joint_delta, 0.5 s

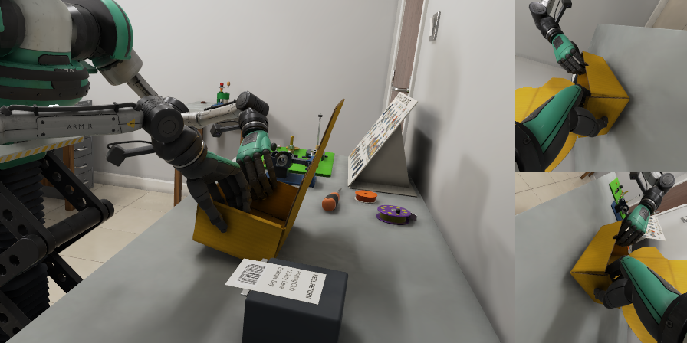R joints 58 55 -62 110 76 -48 -51, 515 -110 70, 43 -1 -90, 3 100 0, 6, tips 16 40 123, 21 60 125, 4 61 125, -13 60 122, -28 58 109. L joints 33 36 -27 104 72 -67 -72, 525 108 61, 43 -11 -90, 7 99 -9, 5, tips 15 -40 123, 21 -60 125, 4 -60 125, -13 -61 121, -27 -62 110. Torso joints 213. Base. Camera 714 -755 344, -22 94 -26, 97 24 8

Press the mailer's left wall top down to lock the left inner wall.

R471512490511478528504494t501505499i500493498m500497499r501499500l501499500 L469507501505496523487495t502494498i500504499m500506498r500501500l499501500 B500500500
